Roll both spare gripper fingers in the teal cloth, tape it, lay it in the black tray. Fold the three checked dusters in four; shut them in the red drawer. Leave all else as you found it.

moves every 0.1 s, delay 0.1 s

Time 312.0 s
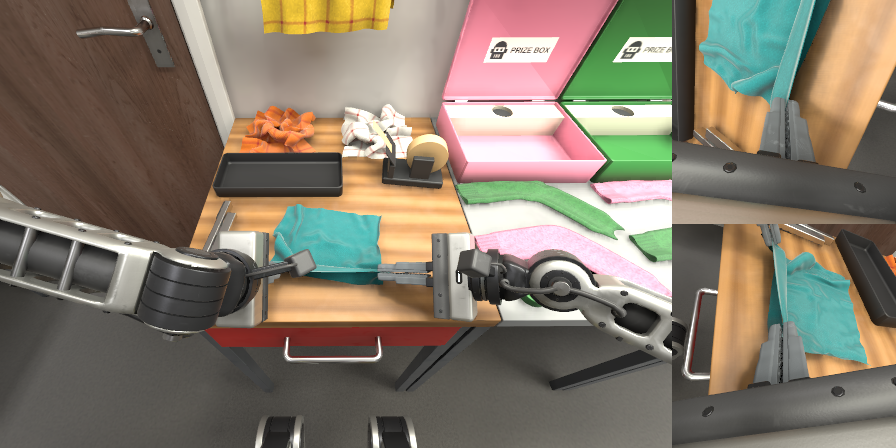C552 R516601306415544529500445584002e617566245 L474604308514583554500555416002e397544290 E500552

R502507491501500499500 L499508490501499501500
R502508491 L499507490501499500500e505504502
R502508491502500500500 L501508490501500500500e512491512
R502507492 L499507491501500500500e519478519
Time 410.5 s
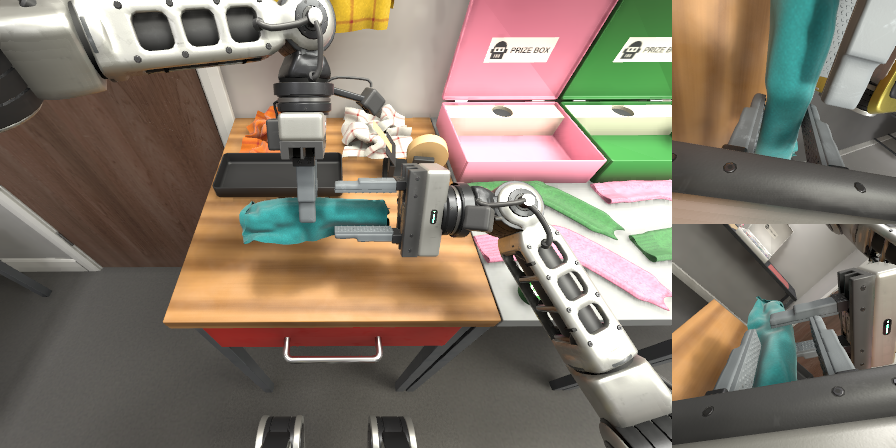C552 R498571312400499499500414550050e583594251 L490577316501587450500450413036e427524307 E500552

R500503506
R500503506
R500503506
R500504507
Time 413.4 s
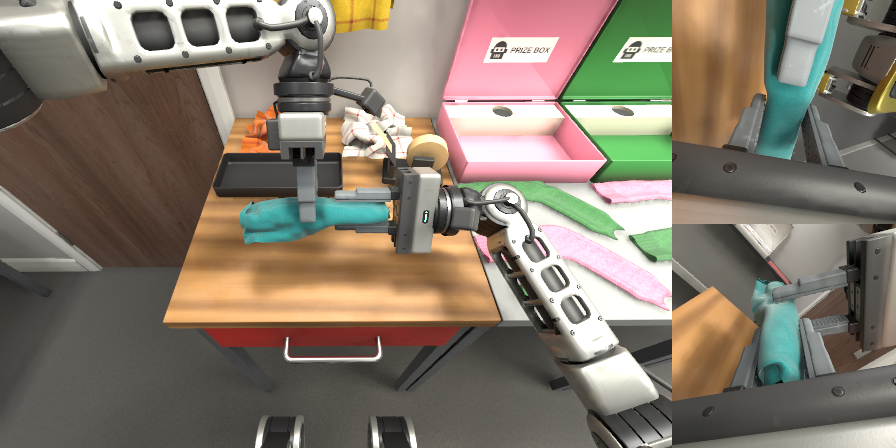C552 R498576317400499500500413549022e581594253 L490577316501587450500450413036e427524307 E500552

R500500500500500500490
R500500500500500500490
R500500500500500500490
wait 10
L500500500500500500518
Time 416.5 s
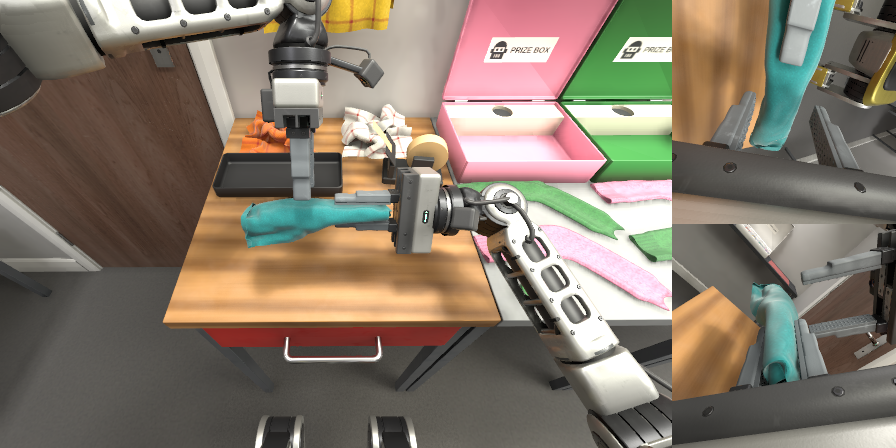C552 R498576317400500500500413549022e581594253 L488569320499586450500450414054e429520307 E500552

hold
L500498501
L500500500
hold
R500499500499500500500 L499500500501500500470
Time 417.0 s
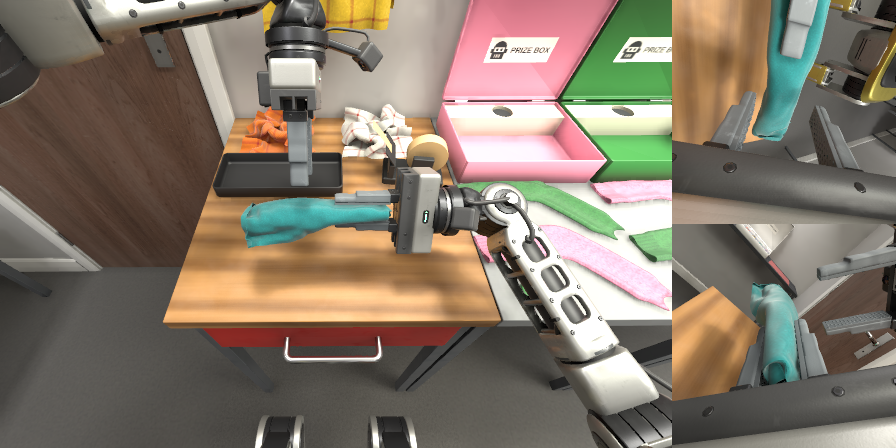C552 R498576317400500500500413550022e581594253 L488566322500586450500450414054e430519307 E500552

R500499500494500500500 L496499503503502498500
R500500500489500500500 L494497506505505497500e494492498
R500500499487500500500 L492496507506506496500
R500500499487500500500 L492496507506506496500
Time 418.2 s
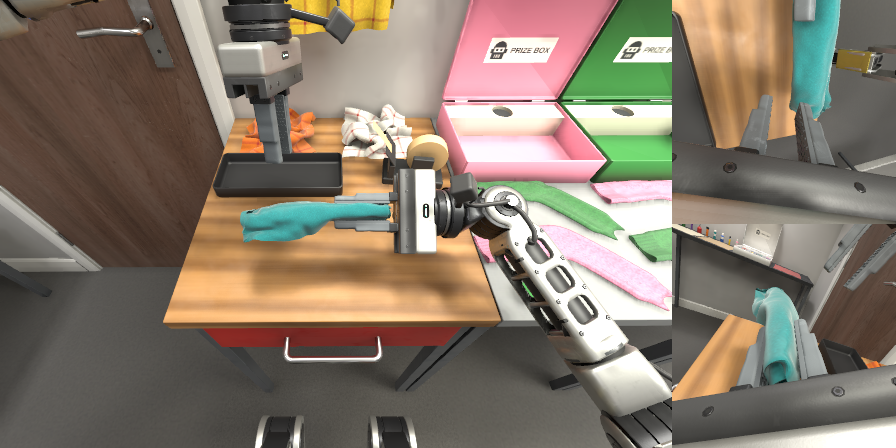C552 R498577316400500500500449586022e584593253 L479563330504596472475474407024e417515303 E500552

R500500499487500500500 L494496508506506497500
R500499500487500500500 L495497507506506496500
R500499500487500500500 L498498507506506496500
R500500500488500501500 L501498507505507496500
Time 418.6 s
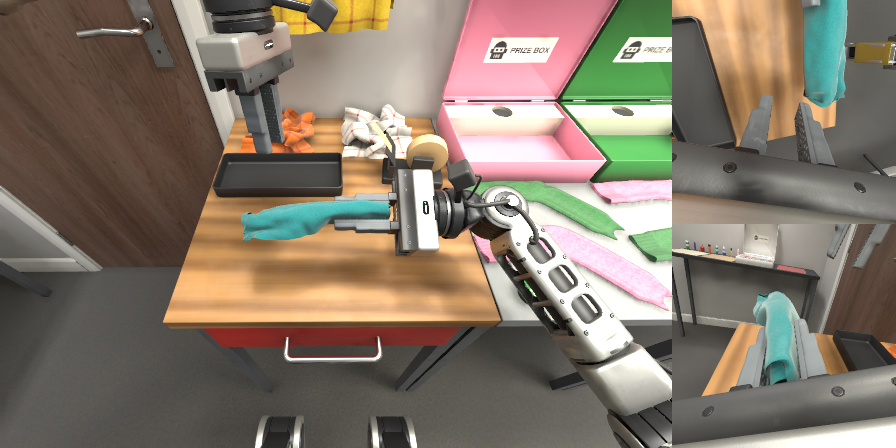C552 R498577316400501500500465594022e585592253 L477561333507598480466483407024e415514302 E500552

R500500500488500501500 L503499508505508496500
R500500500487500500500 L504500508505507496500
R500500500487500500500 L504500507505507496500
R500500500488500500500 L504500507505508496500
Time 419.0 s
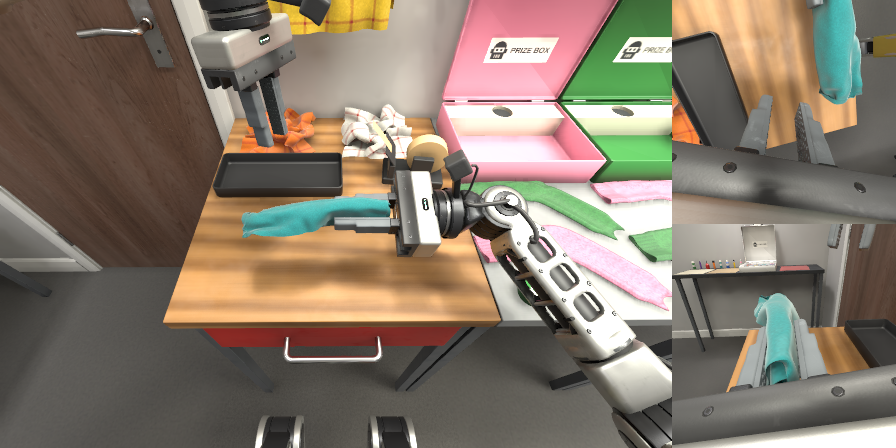C552 R498577316400500500500483599022e587591254 L478561336511598486456492411024e414515302 E500552

R500500500488500500500 L505499507505508496500
R500499500488500500500 L505499508505507496500
R500499500487500501500 L504500508505507496500
R500499500487500501500 L504500507505507496500
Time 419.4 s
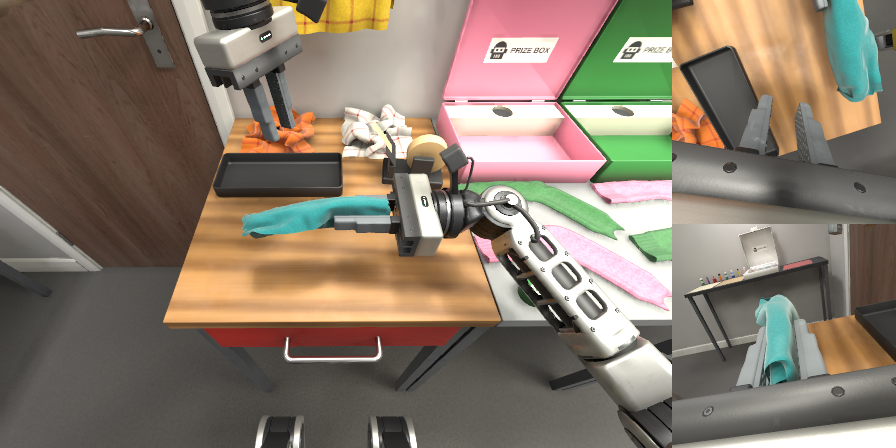C552 R498577316400501500500502600022e588590254 L480560339516598492445502416024e413516302 E500552

R500500500487500500500 L505499507505507496500
R500500500488500500500 L505499508505508496500
R500500500488500500500 L504500508505508496500
R500500500488500500500 L504500507505507496500
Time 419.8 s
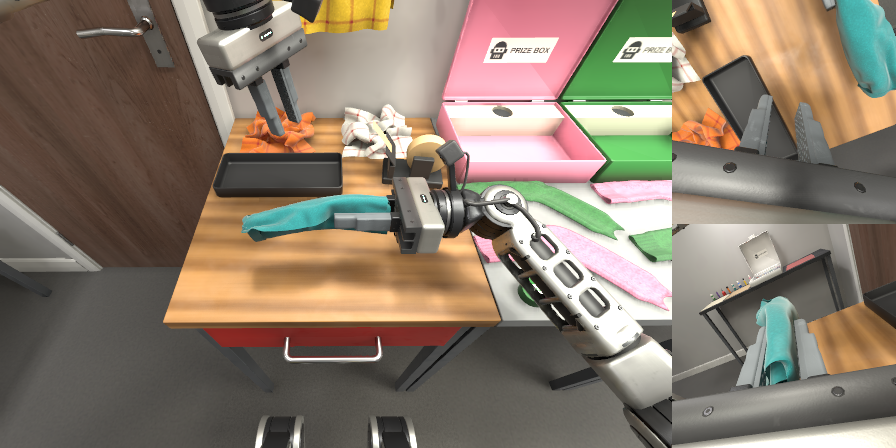C552 R498577316400500500500521598022e589590255 L482560343521598497437512423024e413517302 E500552

R500499500493500500500
hold
hold
R500500500500500501500 L500500500
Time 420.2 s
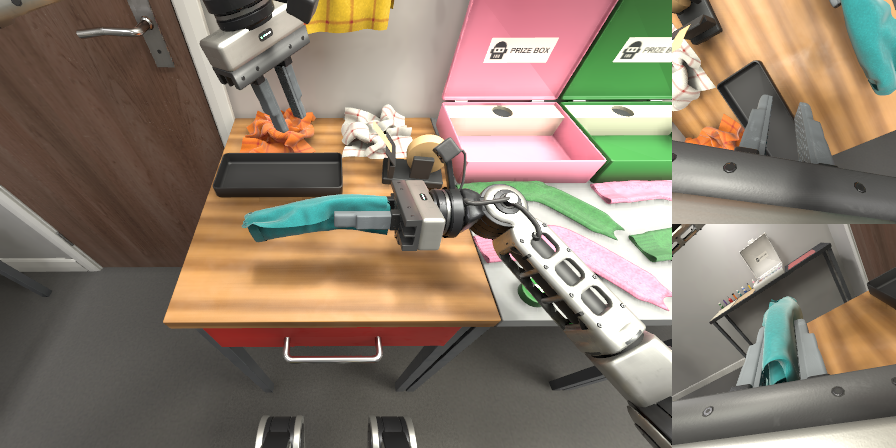C552 R498577316400501500500532595022e590589256 L483560344524597500433517428024e412518302 E500552

hold
hold
R500500500495500500500 L502499503502503498500
R500500500489500500500 L504499506504507497500
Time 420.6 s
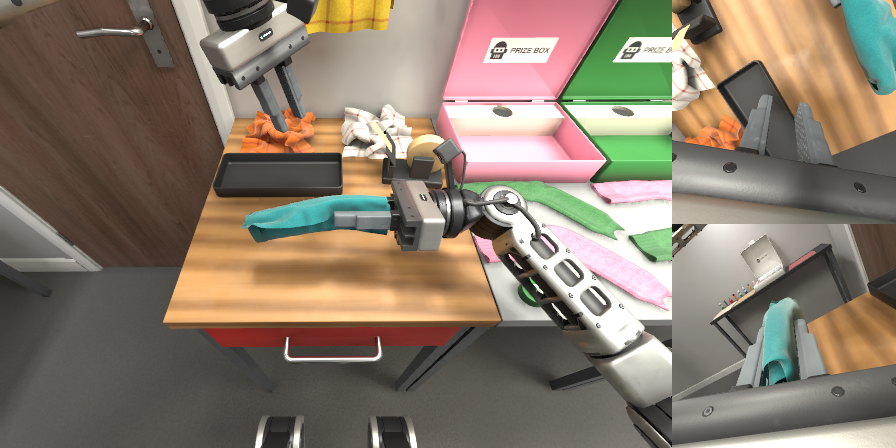C552 R498577316400500500500532595022e590589255 L483560344524597500433517428024e412518302 E500552

R500499500487500500500 L505499508505508496500
R500499499487500500500 L505499507505507496500
R500500499487500500500 L505500507505507496500
R500500500488500500500 L506501508505508496500
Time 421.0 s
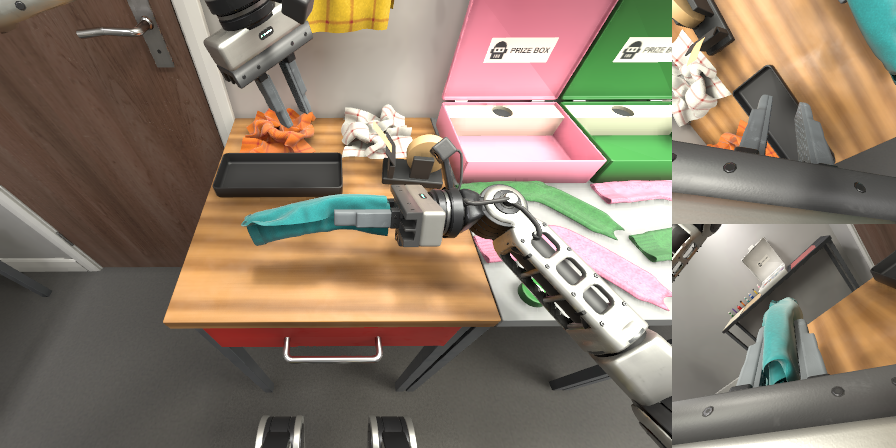C552 R498577316400500500500548588022e591588256 L485560347530595504427525437024e412519302 E500552

R500500501488501500500 L507502510505508496500
R500500500487501501500 L509503510505508496500
R500499499487500501500 L510504510505508496500
R500500500488500500500 L511505511505507496500
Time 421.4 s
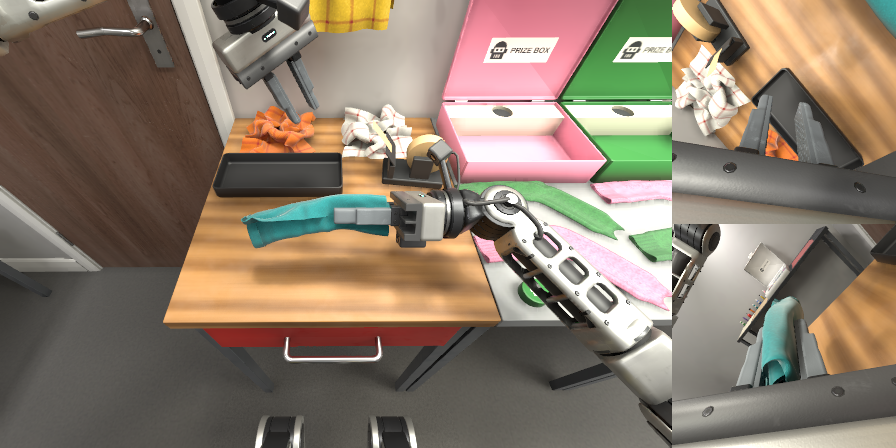C552 R498577316400500500501564577022e592587256 L488561351536593507422534448024e413521302 E500552

R500499501488500500500 L511506511505507496500
R501499500487500500500 L511505511505508496500
R501500500487500500500 L510505511505508496500
R500500500488500501500 L511505511505508496500
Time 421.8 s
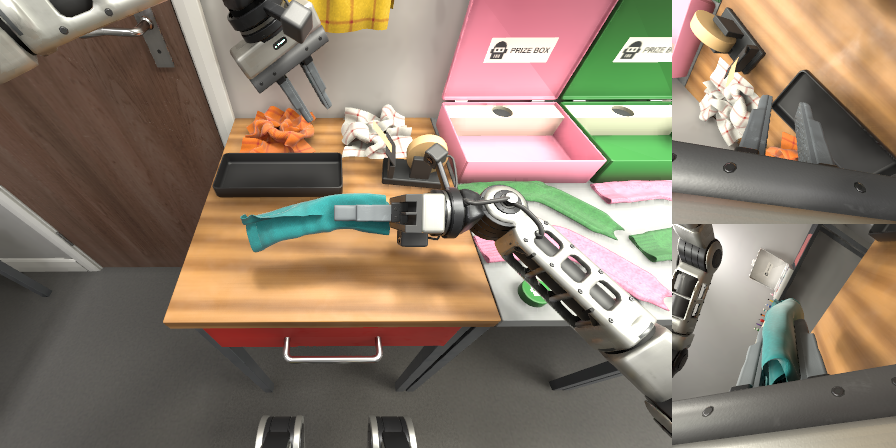C552 R498577316400501500501578563022e594586257 L493563356542590509418542460024e416525304 E500552

R499500500488500501500 L510506511505508497500
R500499500487500500500 L510506511505508497500
R500499500487500500500 L511505511505508496500
R500500499488500500500 L511505511505507496500
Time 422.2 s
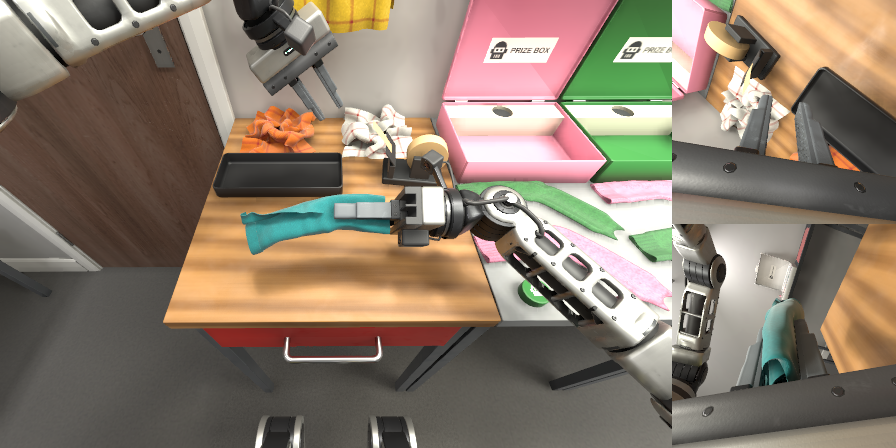C552 R498577316400500500500588547022e595585258 L497565361548587510417549474024e420528305 E500552

R500500500488500500500 L511505511505507496500
R500499500487500501500 L510505511505508496500
R500500500487500501500 L510505511505508497500
R500500500488500500500 L510505511505508497500
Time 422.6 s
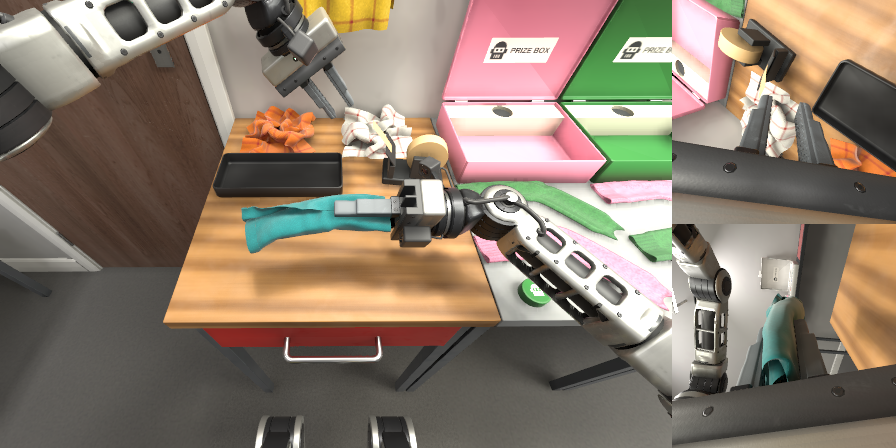C552 R498577316400500500500596530022e596584259 L502568366554583510418555487024e425531306 E500552

R500499500488500500500 L511505511505508496500
R500499500487500500500 L511505510504508496500
R500500500487500500500 L511505510504507496500
R500500500489500500500 L510505510505507497500
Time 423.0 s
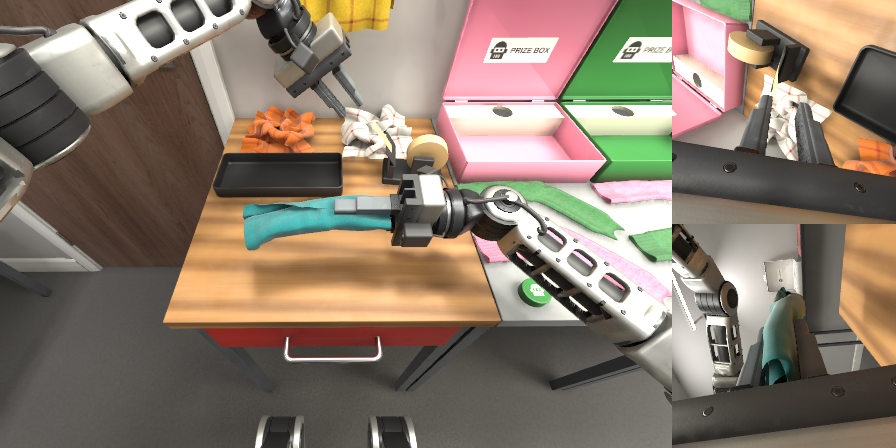C552 R498577316400500500501599511022e598582259 L506570370560580508420560501024e431533308 E500552

R500500500493500501500
L502501502501501499500
hold
R500499500
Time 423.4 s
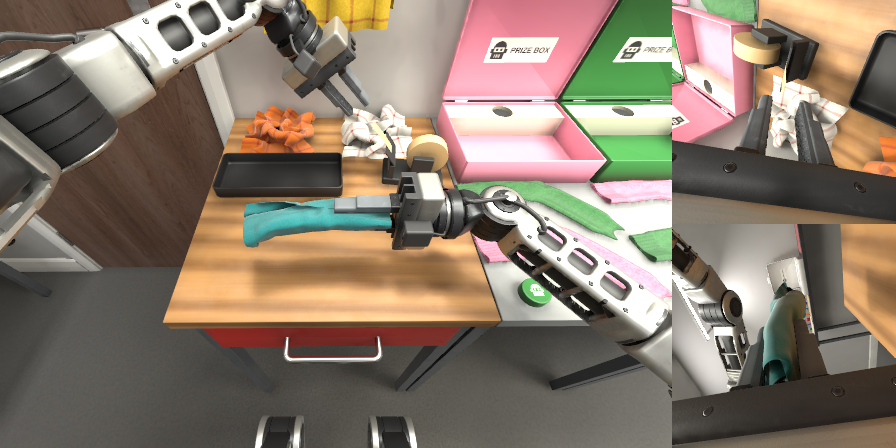C552 R498577316400500500500600499022e598582260 L509571373563577508422562509024e436535308 E500552

hold
hold
R500499500500500500500
hold
hold
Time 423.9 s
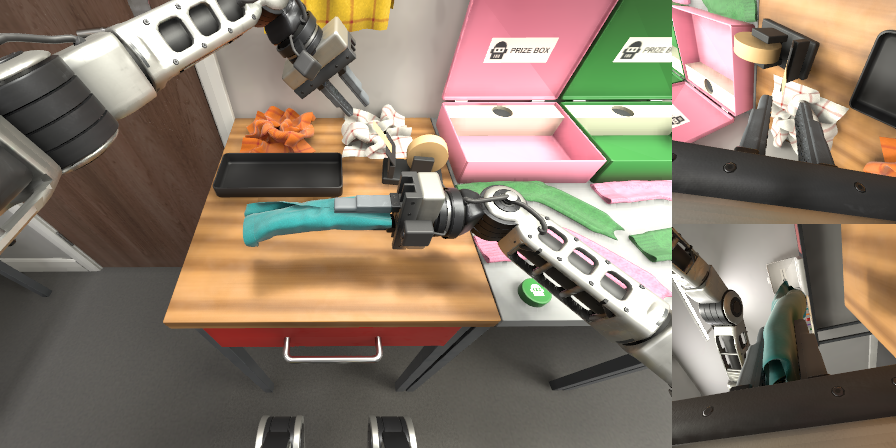C552 R498577316400500500500600500022e598582260 L509571373563577508422562509024e436535308 E500552

hold
L504504501500500500492
L507508502
L509511501
L509511502
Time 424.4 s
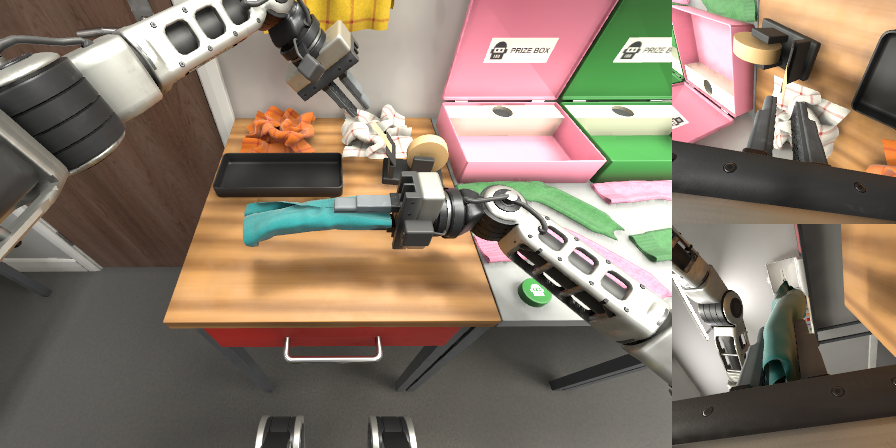C552 R498577316400500500500600500022e598582260 L511573374563577508422562509016e438535308 E500552

L509511501500501500500
L508510501
L507509501
L506508500
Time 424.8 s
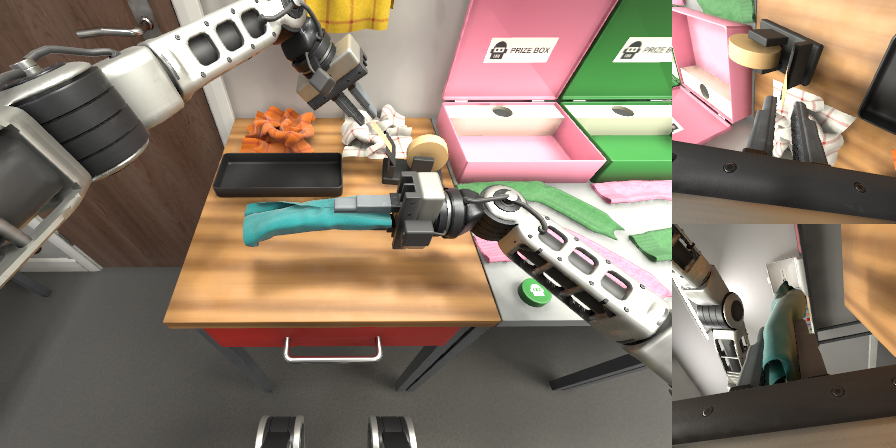C552 R498577316400500500500600500022e598582260 L514578374563577507423562510016e443537308 E500552

L506507499
L505506500
L505506500
L505506499
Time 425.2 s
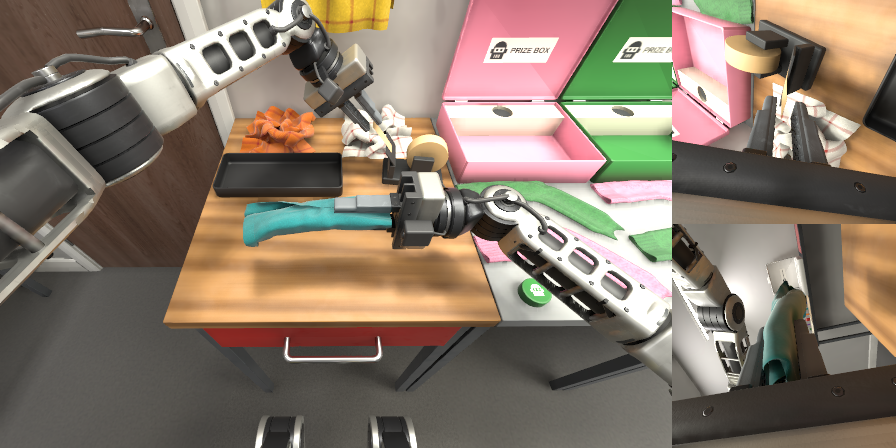C552 R498577316400500500500600500022e598582260 L517581374563577507423563510016e445538308 E500552

L503504499
hold
hold
L500500500500500500484
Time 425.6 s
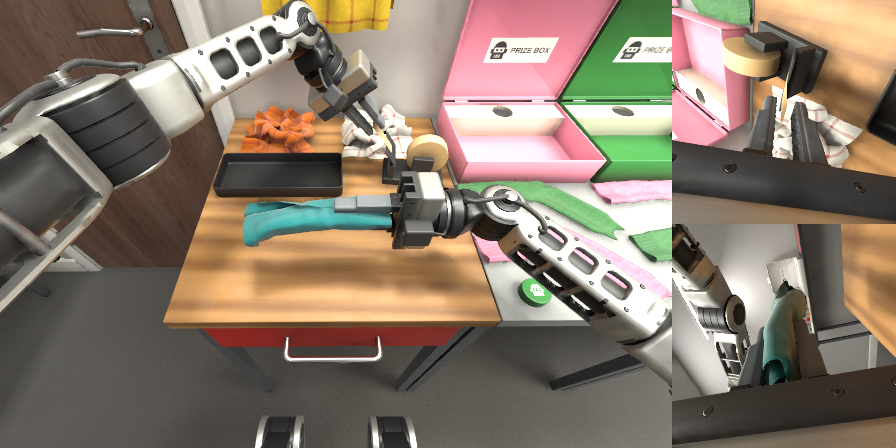C552 R498577316400500500500600500022e598582260 L518583374563577507423562510016e447539308 E500552

hold
hold
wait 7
L501499500
L502498500
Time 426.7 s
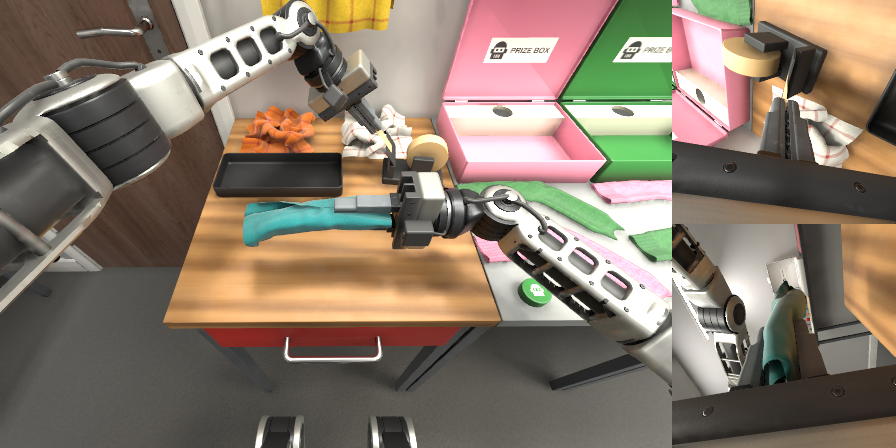C552 R498577316400500500500600500022e598582260 L518583374563577507423562510001e447539308 E500552

L503498500
L503498499
L503497499
L503497500501499501500
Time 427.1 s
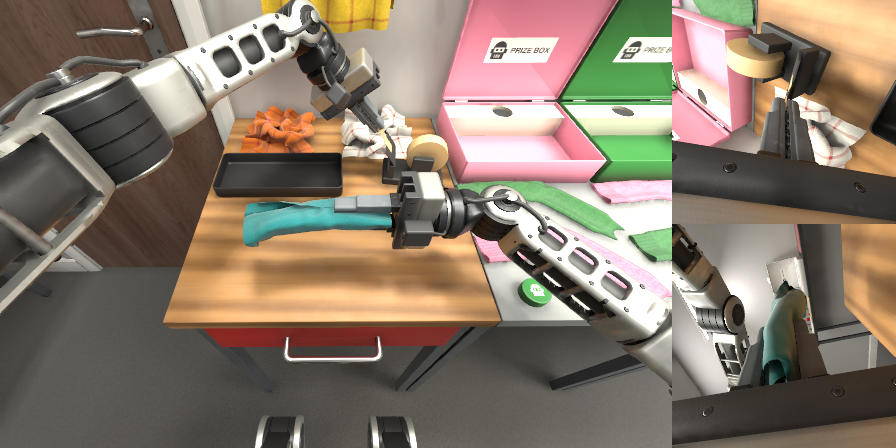C552 R498577316400500500500600500022e598582260 L520582374563577507422562510001e447539308 E500552

L503497500
L503497499500500500500
L503497499
L502496500
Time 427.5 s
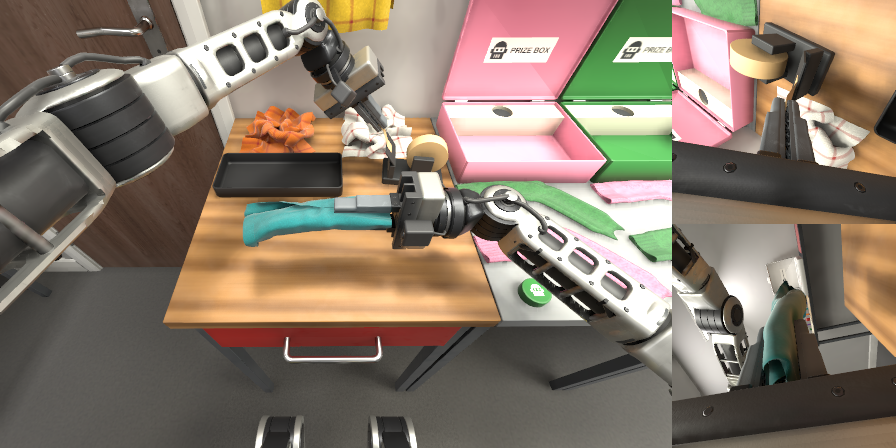C552 R498577316400500500500600500022e598582260 L521581373562578508422562509001e448538308 E500552

L502495500
L501495500
L501494500
L500495499
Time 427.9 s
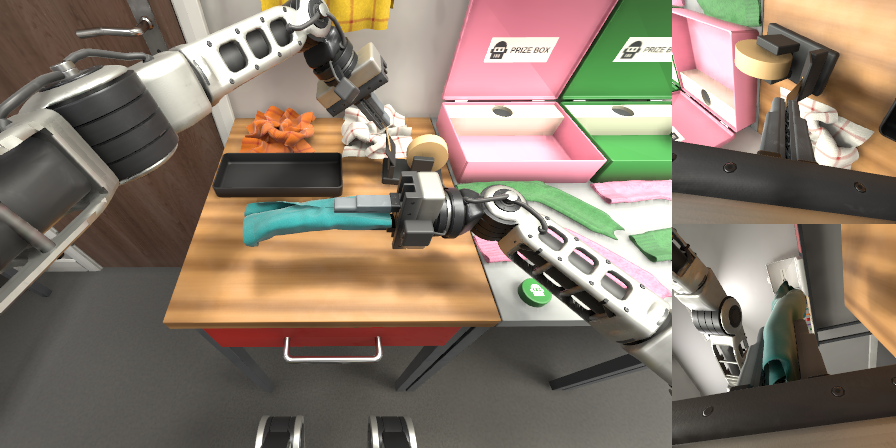C552 R498577316400500500500600500022e598582260 L522580373562578508422562510001e449537308 E500552

L501495499
L501496500
L501495500
L501494499
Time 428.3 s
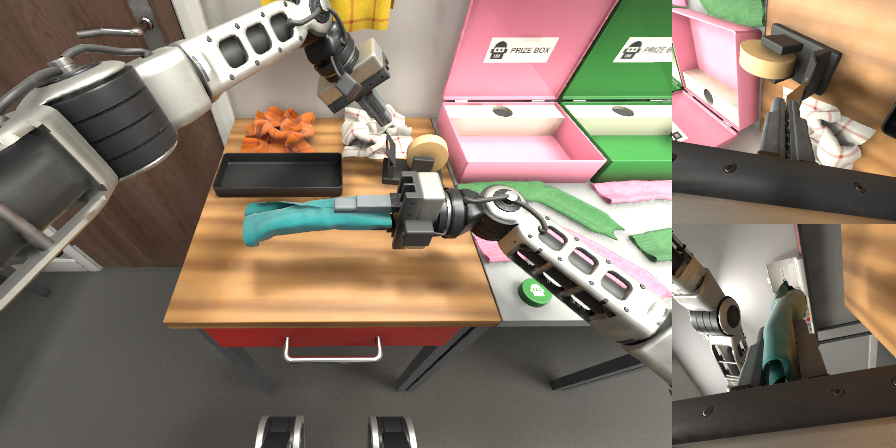C552 R498577316400500500500600500022e598582260 L522578373562578508422562510001e449536308 E500552

L501494499
L501496500
L500498500
hold
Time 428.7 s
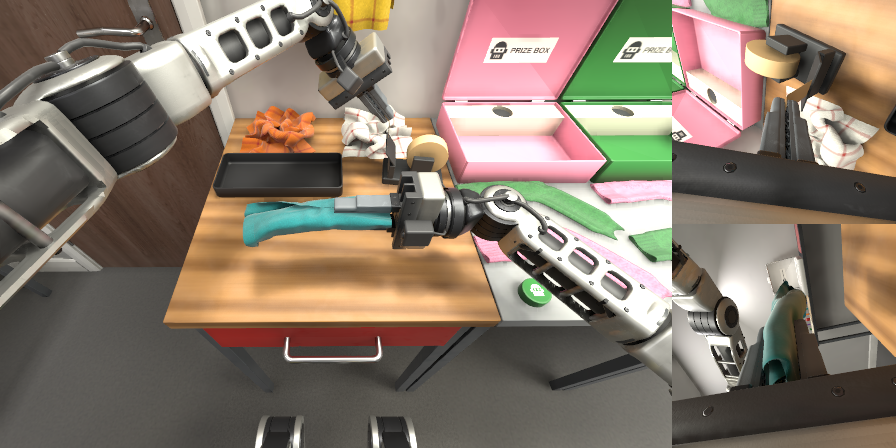C552 R498577316400500500500600500022e598582260 L523576373563578508422562510001e450535308 E500552

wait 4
L500498500
L500497500
L500496500
L499496499
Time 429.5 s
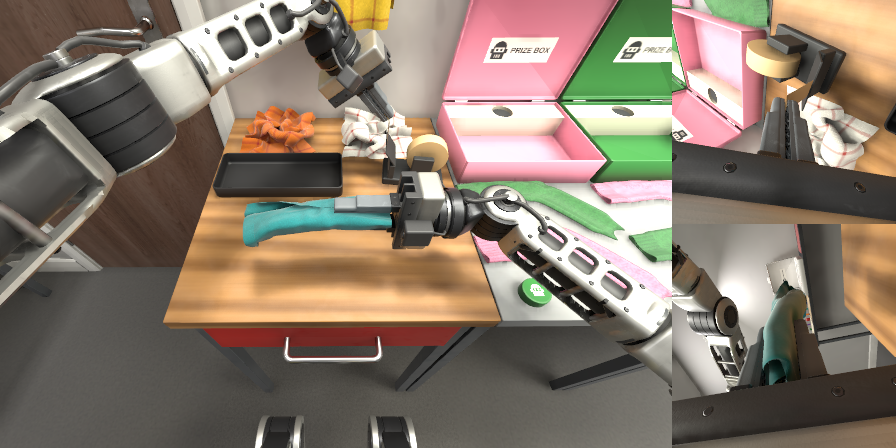C552 R498577316400500500500600500022e598582260 L523576373563578508422562509001e450535308 E500552

L499496499
L499497500
L499497500
L499496500
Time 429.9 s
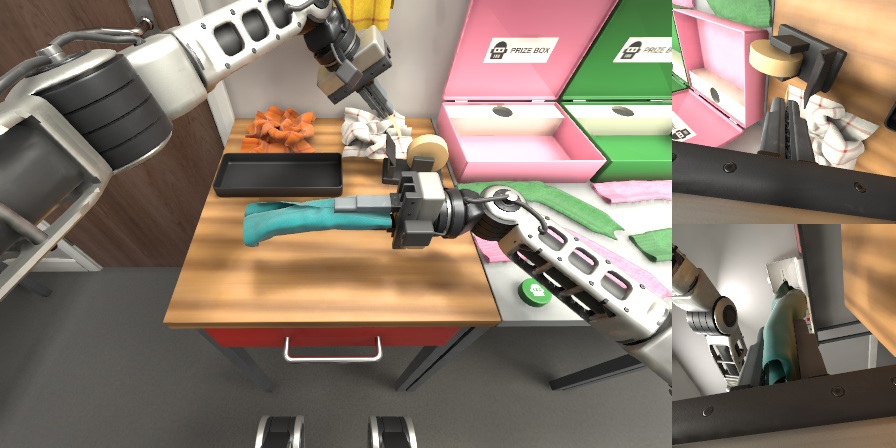C552 R498577316400500500500600500022e598582260 L523574373563578508422562510001e449534308 E500552

L498494499
L497492498
L496491498
L496490498
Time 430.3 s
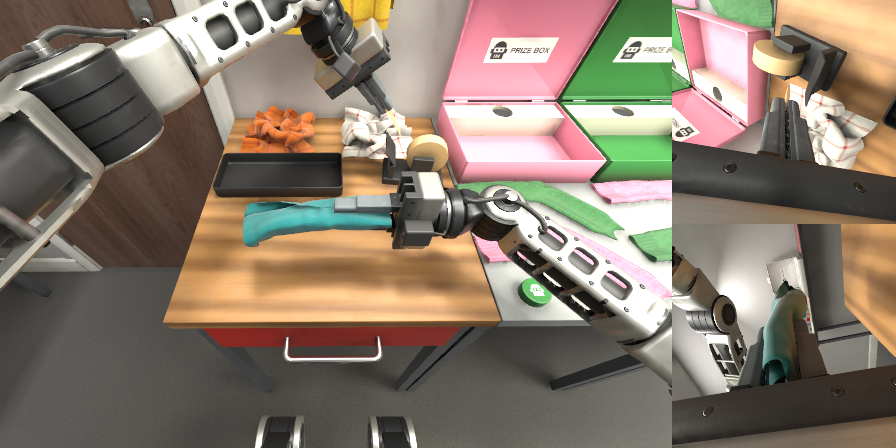C552 R498577316400500500500600500022e598582260 L521571373563578508422562509001e447533309 E500552

L497490498
L497491497
L496491497
L496491498
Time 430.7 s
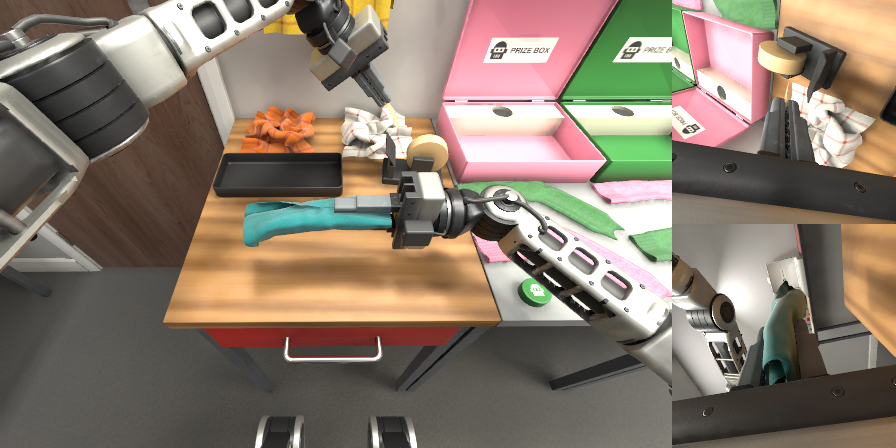C552 R498577316400500500500600500022e598582260 L520567372563578508422562510001e444532309 E500552

L498494499
hold
hold
R500500501 L491495495497495500500
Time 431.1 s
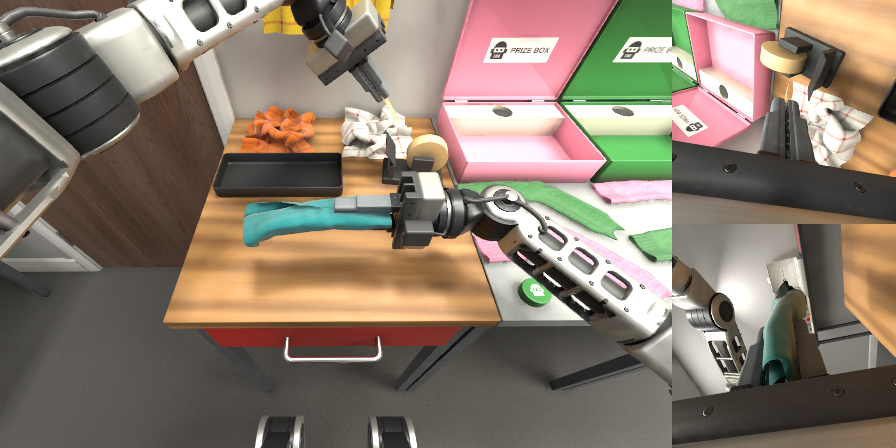C552 R498577316400500500500600500022e598582260 L519565371563578508422562509001e443531309 E500552

L482491490495490500500
R500499501 L478489488494489500500
R501499502 L479490487493489501500
R501500503 L479490487493489501500
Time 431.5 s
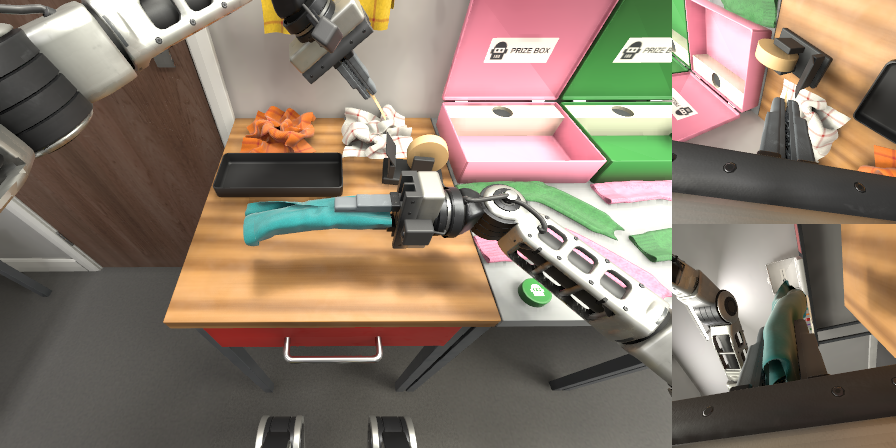C552 R498577317400500500500600500022e598582260 L512561367561578511422562495001e433530308 E500552

L479490487494489501500
R500500501 L479490488494489501500e475491494
R501500502 L479490488493489501500e478490493
R501500502 L480491487493489501500e477491491
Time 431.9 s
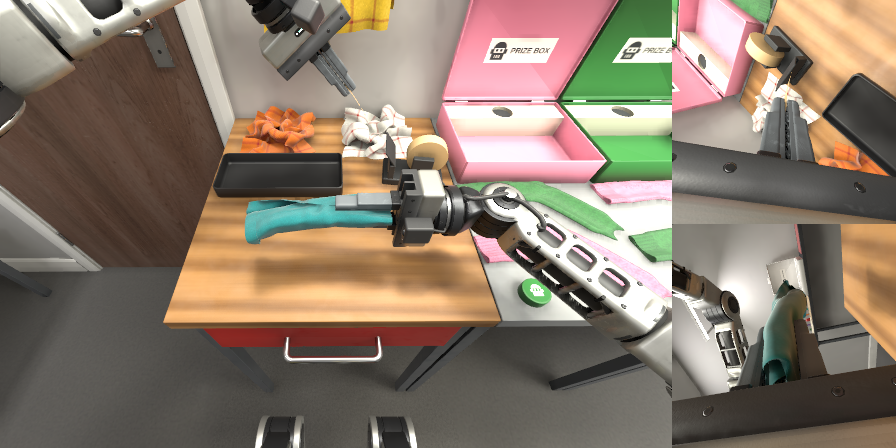C552 R499577317400500500500600500022e598582260 L503557362558580514423560476001e421527306 E500552

R500500503 L481492486494489500500
R501499505501505500500 L483494485498492497500
R501500507500510500500 L486498483502495494500
R502500508500513500500e503504486 L488500482504496492500
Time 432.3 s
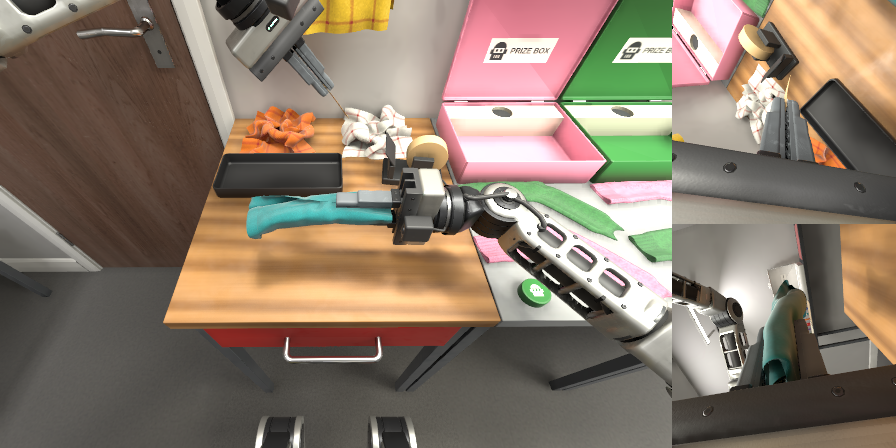C552 R499577319400500505501600500022e598582260 L495554355558580518429560462001e411525301 E500552

R502499509500514501500e503504487 L488501481505496491500
R502499509500514501500e504502489 L489501480505496491500
R502500509500514500500 L489501480504496492500
R502500509500513500500 L489501481504496492500
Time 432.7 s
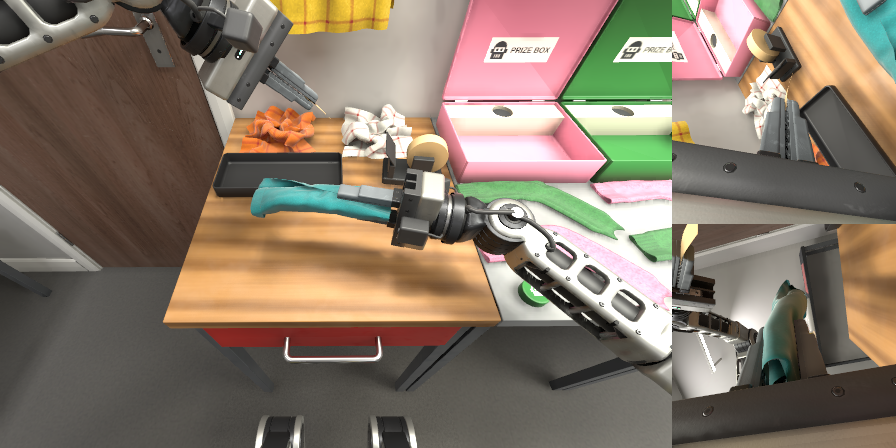C552 R500577324404500528500600500022e600582254 L489554346567569528441572463001e394530290 E500552

R503501509500513500500 L489502481504496492500
R503500510500514500500 L490502482504496492500
R502499509500513500500 L493502485505496492500
R501499508500512501500 L498504491505497493500
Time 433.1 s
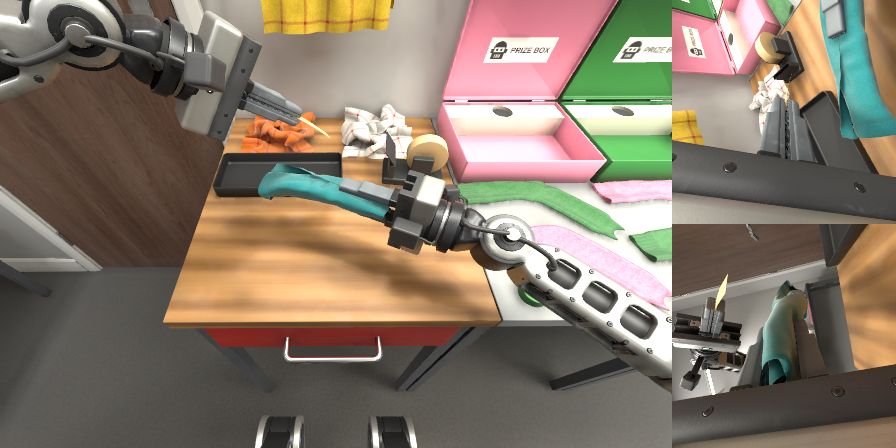C552 R501577327410501544501600500022e603581254 L485555339572560536452580464001e387532282 E500552

R499498506501510501500 L503506496506497495500
R501498507501510501500 L506506499506496496500
R505499510500512500500 L508507501507495495500
R504501509499513500500 L510508502508495494500
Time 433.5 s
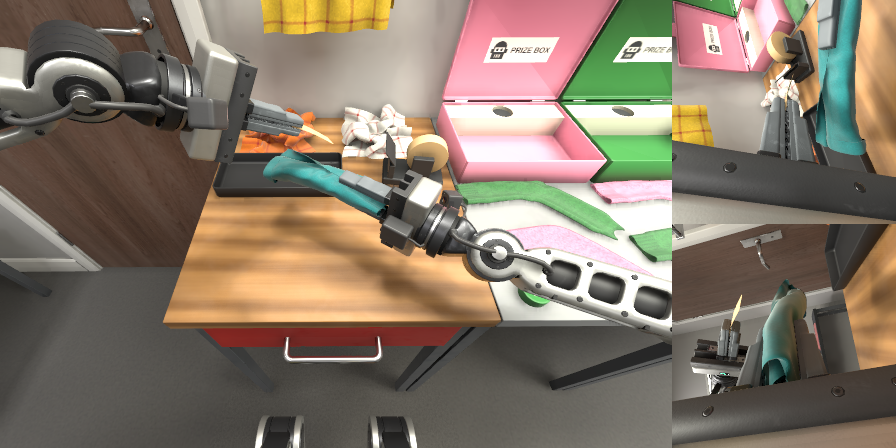C552 R501577330419499558499600500022e609568264 L487557337574550545460586469001e383535278 E500552

R503501510500513500500 L511509502509495494500
R502501509500513500500 L511509502509494494500
R502500509500514500500 L510508503509494494500
R502500509500514500500 L511507503509495493500
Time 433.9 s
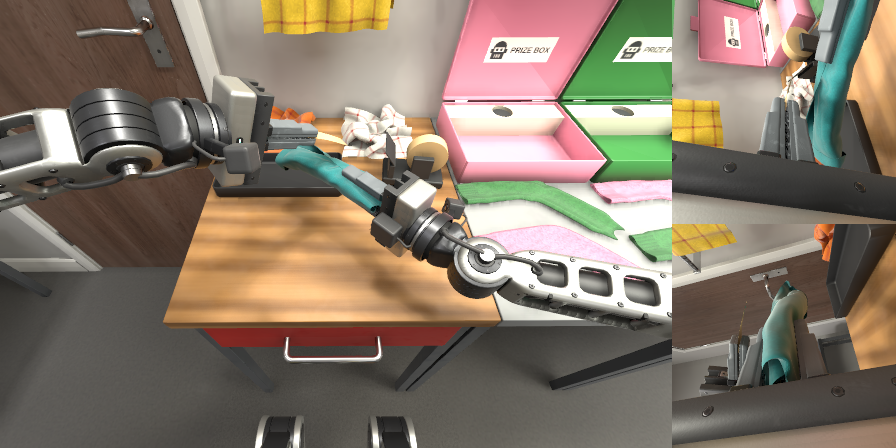C552 R503577335432500573500600500022e608566269 L492561338574537556470593478001e385544278 E500552

R502500509500513500500 L511508502509495493500
R502500507500512500500 L508507502508495495500e514539491
L504504502504496497500e509525493
R500499501 L501501501
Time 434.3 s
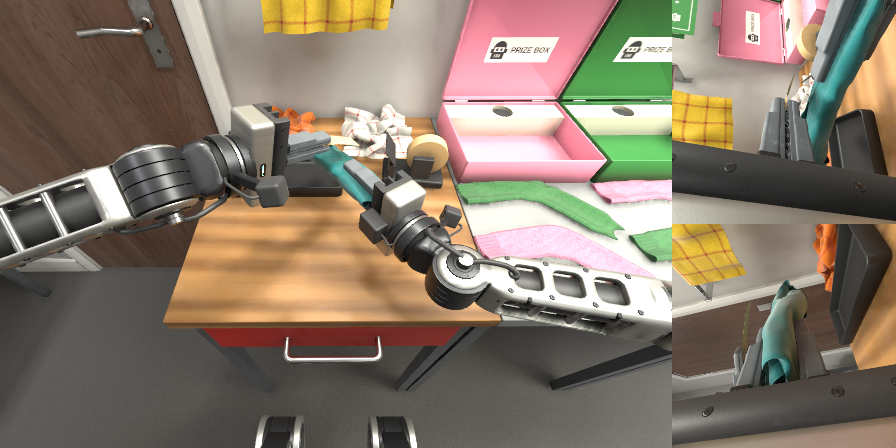C552 R504577338446501584500600499022e602570272 L496564339572524565480597487001e391561274 E500552

L500500500501500500500
hold
hold
hold
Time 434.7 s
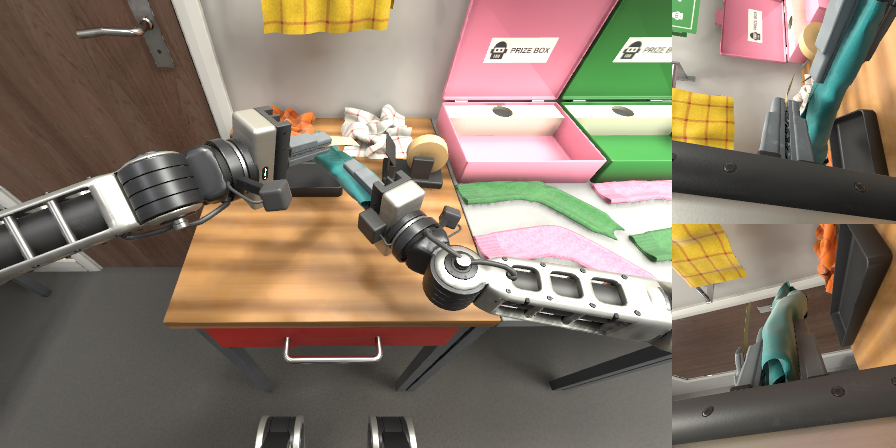C552 R504577338446501584500600499022e602570272 L496564339572523566480597487001e391561274 E500552

L500502500
L500504500e502506497
L500505500e503508496
L500504500e503508496
L500504500e503507497
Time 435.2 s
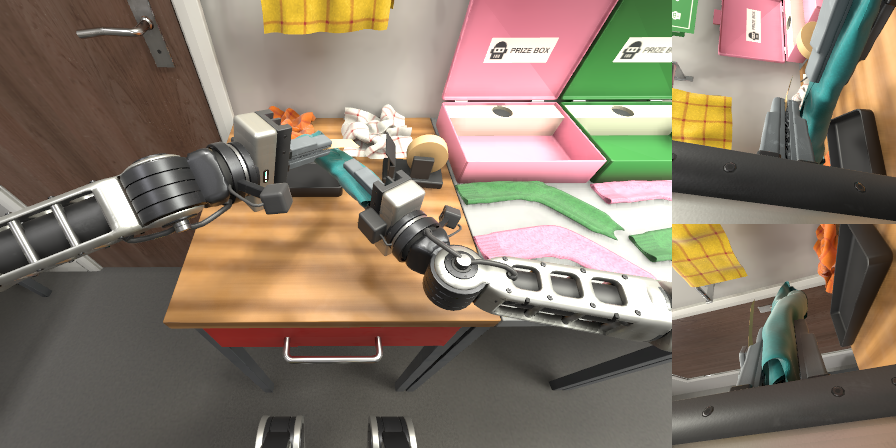C552 R504577338446500584500600500022e602570272 L495566339572523566480597487001e391564273 E500552

L500505500e503507497
L500505500500500501500e503507497
L500505500e503507496
L500505500e503507496
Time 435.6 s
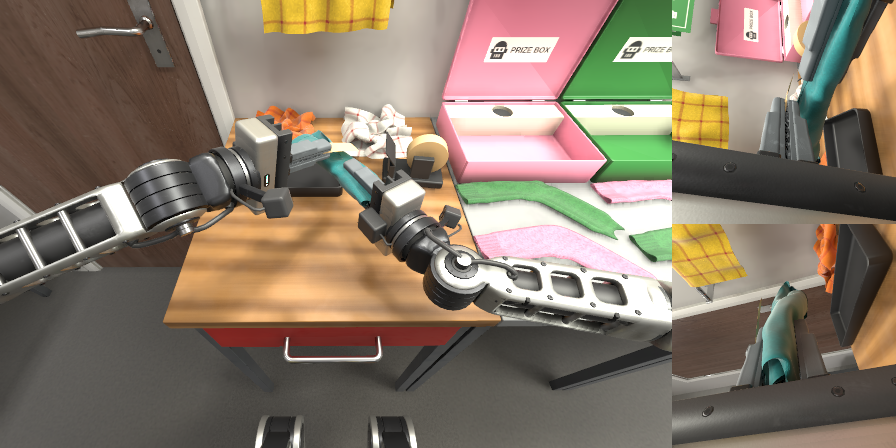C552 R504577338446500584500600499022e602570272 L495568339572524566479597487001e392566272 E500552

L500505500e503507495
L500505500500500498500e503509493
L500504500501500497500e503511491
L500504500502500497500e504512491
